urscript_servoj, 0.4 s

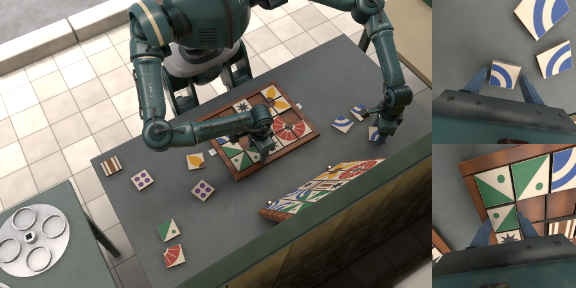R joints 68 25 -84 100 70 -90 -15, 417 -57 32, 0 0 -100, -100 1 0, 55. L joints 84 41 -105 62 -85 71 -109, 569 338 21, 1 1 -100, -77 64 0, 70. Torso joints 422. Base. Camera 926 -475 1220, -44 23 -87, 51 86 -3
servoj([1.1802, 0.4351, -1.4710, 1.7516, 1.2141, -1.5630, -0.2663]) # right
rq_move(127) # right
servoj([1.4660, 0.7155, -1.8376, 1.0806, -1.4920, 1.2353, -1.8993]) # left
rq_move(93) # left
set_torso([0.422])
set_base([0.000, 0.000, 0.0000])

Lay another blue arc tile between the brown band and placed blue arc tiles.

rq_move(92) # right
servoj([1.4660, 0.7153, -1.8373, 1.0791, -1.4911, 1.2363, -1.9009]) # left
rq_move(146) # left
